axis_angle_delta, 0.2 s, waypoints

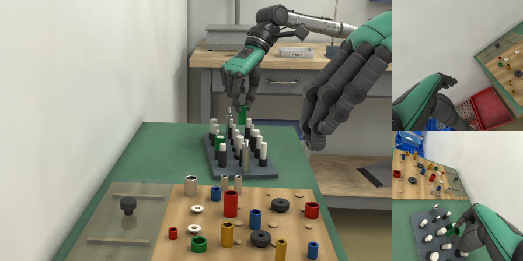R 508 -316 955, 1 0 -100, 74 67 0, 7, tips 15 31 124, 16 61 125, 6 45 63, -10 42 56, -22 42 51. L 440 295 1094, 0 1 -100, -100 1 0, 96, tips 15 12 123, 21 -106 124, 4 -106 125, -13 -107 122, -28 -104 102. Base. Camera 603 702 1227, 1 -95 -31, -100 -1 1

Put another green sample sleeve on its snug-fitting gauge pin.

right position: 0.5 -2.5 -1.4; rotation: -0.74 0.54 0.42 0.6; gripper: 0.0; thumb: 0.1 1.4 -0.4; index: 0.2 -1.2 -0.5; middle: 0.0 0.0 0.0; ring: 0.0 0.0 0.0; little: 0.1 -0.1 0.1
left position: 0.0 0.0 0.0
base: 0.0 0.0 0.0
